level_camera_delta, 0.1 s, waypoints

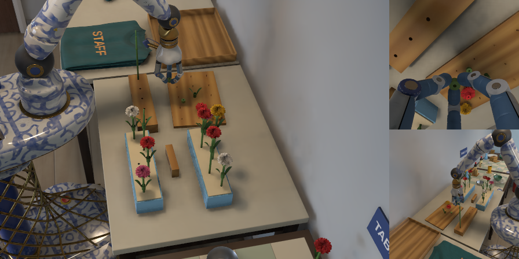R -42 1086 1298, 1 100 0, 86 -1 50, 11, tips 0 -13 146, 12 7 146, -13 7 147. Base. Camera 1225, 3 72 70, 100 -4 0

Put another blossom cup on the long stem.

R473441396500494501489t500503499i496497497m505498497 B500500501
